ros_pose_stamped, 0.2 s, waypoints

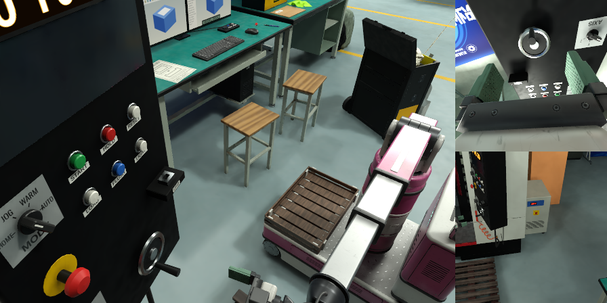R 94 994 997, 96 29 0, -29 96 0, 94. Camera -130 1266 1693, 48 -60 -64, -78 -63 0
pose: {position: {x: 0.0941, y: 0.9942, z: 0.9967}, orientation: {x: -0.104, y: 0.699, z: 0.102, w: 0.700}}
gripper: {position: 0.0940}

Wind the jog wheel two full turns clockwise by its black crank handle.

finished: true
